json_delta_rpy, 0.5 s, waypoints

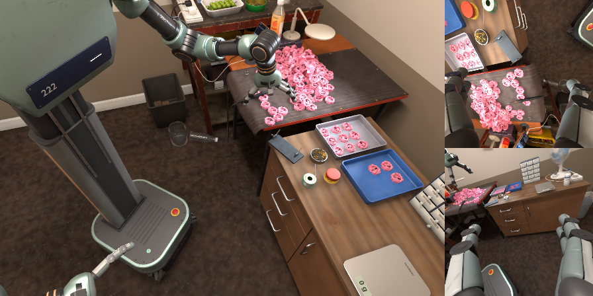R 411 -267 911, 58 76 -31, 73 -65 -21, 126, tips 0 -75 146, 12 74 147, -12 74 147. L 478 425 962, 14 16 -98, -88 -43 -20, 126, tips 0 88 137, 12 -87 139, -12 -87 139. Camera 671 -288 1605, -30 54 -79, 88 47 -1

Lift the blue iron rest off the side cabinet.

{"right": {"position": {"x": 0.1, "y": 0.3, "z": 0.0}}, "left": {"position": {"x": 52.2, "y": 15.4, "z": -38.7}, "rotation": {"roll": 6.7, "pitch": 0.6, "yaw": -32.0}, "index": {"index_x": 0.0, "index_y": -0.3, "index_z": -0.2}, "middle": {"middle_x": 0.0, "middle_y": -0.3, "middle_z": -0.2}}}
